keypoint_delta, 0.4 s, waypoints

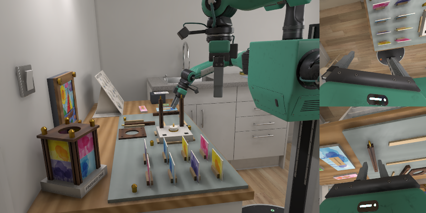R 73 359 1408, -46 89 -7, 15 0 -99, 31. L 151 111 611, 0 100 0, 22 0 98, 110. Base. Camera 1225, -1 25 97, 100 3 0

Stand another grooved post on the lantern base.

R467537492497499500497500500 L500500500 B500500500
